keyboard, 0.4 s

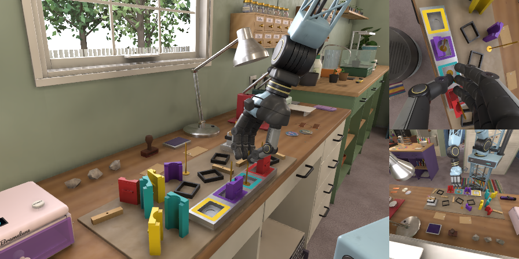R 155 304 700, -32 95 -1, -55 -18 81, 0, tips 0 -13 175, 30 9 178, 0 10 179, -30 9 178. Camera 415, 0 32 95, 100 -1 0

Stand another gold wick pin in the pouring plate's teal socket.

> r4 s1
